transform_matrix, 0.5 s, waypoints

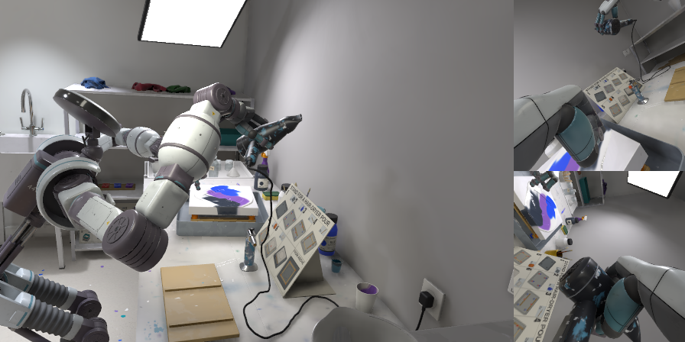R 650 -469 1305, 72 -35 -60, 54 82 18, 61, tips 19 16 153, 31 97 154, 7 97 154. L 607 20 992, 29 -40 -87, -53 69 -49, 0, tips 30 -54 100, 26 -60 154, 9 -54 93. Base. Camera -20 -1553 1560, 49 83 -27, 87 -49 8
right matrix: -0.428 0.545 0.721 0.650 0.454 0.820 -0.349 -0.469 -0.781 0.178 -0.598 1.305; gripper: 0.061; thumb: 0.019 0.016 0.153; index: 0.031 0.097 0.154; middle: 0.007 0.097 0.154
left matrix: -0.798 -0.528 0.291 0.607 -0.603 0.691 -0.399 0.020 0.010 -0.493 -0.870 0.992; gripper: 0.000; thumb: 0.030 -0.054 0.100; index: 0.026 -0.060 0.154; middle: 0.009 -0.054 0.093
base: 0.000 0.000 0.000

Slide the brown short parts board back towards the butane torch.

right matrix: -0.390 0.569 0.724 0.681 0.463 0.801 -0.381 -0.458 -0.796 0.186 -0.576 1.357; gripper: 0.046; thumb: 0.023 0.063 0.142; index: 0.029 0.067 0.147; middle: 0.006 0.080 0.150
left matrix: -0.798 -0.528 0.291 0.607 -0.603 0.691 -0.400 0.020 0.010 -0.494 -0.869 0.993; thumb: 0.030 -0.055 0.100; middle: 0.008 -0.054 0.093
